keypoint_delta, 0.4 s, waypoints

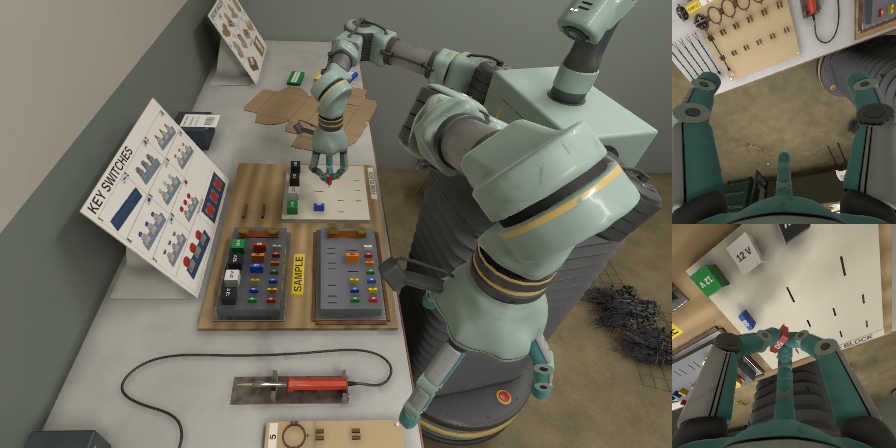R 4 651 853, -1 100 0, 84 0 55, 2, tips 0 -13 144, 3 5 145, -6 5 143. L 147 401 203, 0 100 0, -21 0 98, 142, tips 0 82 147, 71 -41 147, -71 -41 147. Base. Camera 754, 3 70 72, 100 -4 0

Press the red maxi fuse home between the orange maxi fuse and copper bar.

R525500408456501531545500462t500534474i463475452m536478458 L501500500499499501499499501 B500501500
